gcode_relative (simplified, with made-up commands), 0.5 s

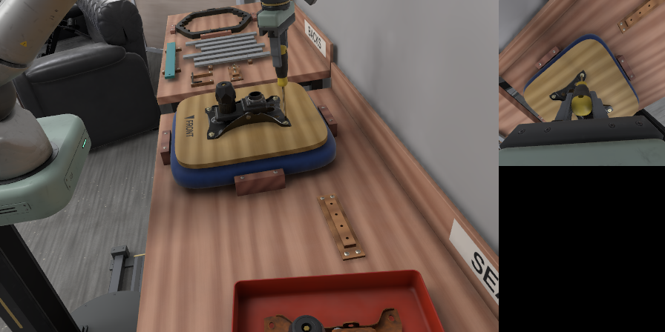R 648 161 261, 1 0 -100, -54 -84 0, 31. Base. Camera 492 -770 624, 4 81 -58, 99 -13 -11

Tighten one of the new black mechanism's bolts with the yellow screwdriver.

G91 G1 X-0.5 Y-2.0 Z-5.7 A-0.2 B0.0 C45.6 S21.5
